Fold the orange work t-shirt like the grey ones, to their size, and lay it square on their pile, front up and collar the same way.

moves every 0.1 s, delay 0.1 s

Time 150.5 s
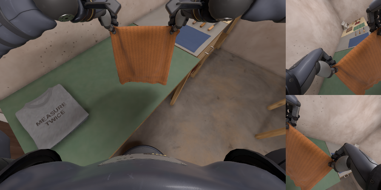C560 R528560355488594532481466592002t518536625i520555627m502551628r487547622l472549609e616514283 L476560355513594532479534408001t515465625i521448626m502450627r487453622l473451610e392549303 E500560

B500500583
B500500583
B500500582
B500500581
B500500579
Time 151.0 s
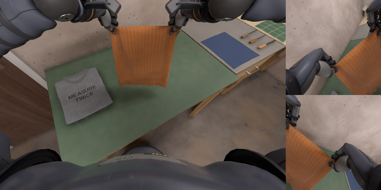C560 R528560355488594532481466592002t518536625i520555627m502550628r487547621l472549609e616514283 L476560355513594532479534408001t514465625i521448626m502450627r487453622l473451610e392549303 E500560

B499500576
B499500572
B500500568
R501499499 B500500564
B500500560
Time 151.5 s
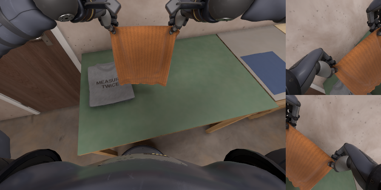C560 R528560355488594532481466592001t519536625i520555627m503550627r487547621l472549609e616514284 L476560355513594532479534408001t514465625i521449626m502450627r487453622l473451610e391550303 E500560

B500500555
B500500548
R501499499 L501499499 B500500542
B500500536
B500500529
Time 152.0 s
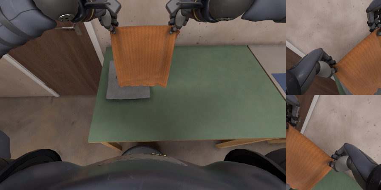C560 R528560355488594532481466592001t520536625i520555627m503550627r487547621l472549609e615514285 L476560355513594532479534408001t514465625i521449626m501450627r487453622l473451610e391550301 E500560

L501500500 B500500522
B500500515
R502500499 L502500500 B500500508
hold
hold
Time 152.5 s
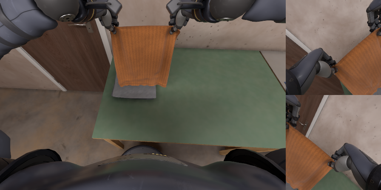C560 R529560354488594532481466592001t520536625i520555627m503549627r487547621l472549609e615514286 L477560355513594532479534408001t514465625i521449626m501450627r487453622l473451610e390550300 E500560

hold
hold
hold
hold
hold
